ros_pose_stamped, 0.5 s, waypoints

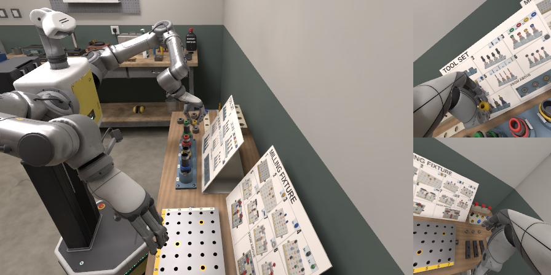R 413 -618 294, 0 0 -100, 81 -59 0, 104, tips 9 -10 133, 25 112 135, 7 113 135, -11 113 131. L 563 34 183, 1 0 -100, -100 -2 -1, 18, tips 16 -34 134, 25 -66 136, 7 -69 135, -11 -62 131. Base. Camera 524 -953 735, 8 83 -55, 100 -10 0
right_pose: {position: {x: 0.4126, y: -0.6181, z: 0.2938}, orientation: {x: -0.892, y: -0.453, z: 0.001, w: 0.000}}
right_gripper: {position: 0.1037}
right_thumb: {thumb_x: 0.0088, thumb_y: -0.0100, thumb_z: 0.1331}
right_index: {index_x: 0.0249, index_y: 0.1123, index_z: 0.1349}
right_middle: {middle_x: 0.0065, middle_y: 0.1127, middle_z: 0.1353}
right_ring: {ring_x: -0.0114, ring_y: 0.1131, ring_z: 0.1313}
left_pose: {position: {x: 0.5634, y: 0.0336, z: 0.1831}, orientation: {x: -0.715, y: 0.699, z: -0.001, w: 0.003}}
left_gripper: {position: 0.0175}
left_thumb: {thumb_x: 0.0158, thumb_y: -0.0338, thumb_z: 0.1337}
left_index: {index_x: 0.0247, index_y: -0.0665, index_z: 0.1357}
left_middle: {middle_x: 0.0068, middle_y: -0.0685, middle_z: 0.1352}
left_ring: {ring_x: -0.0110, ring_y: -0.0619, ring_z: 0.1314}
base: {forward: 0.0000, left: 0.0000, turn_left: 0.000}

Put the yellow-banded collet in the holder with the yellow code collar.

right_pose: {position: {x: 0.4128, y: -0.6179, z: 0.2939}, orientation: {x: -0.892, y: -0.453, z: 0.000, w: 0.001}}
left_pose: {position: {x: 0.5223, y: -0.0753, z: 0.1784}, orientation: {x: -0.684, y: 0.729, z: -0.002, w: 0.002}}
left_gripper: {position: 0.0028}
left_thumb: {thumb_x: 0.0158, thumb_y: -0.0435, thumb_z: 0.1312}
left_index: {index_x: 0.0238, index_y: -0.0606, index_z: 0.1340}
left_middle: {middle_x: 0.0059, middle_y: -0.0652, middle_z: 0.1343}
base: {forward: 0.0009, left: 0.0009, turn_left: 0.000}
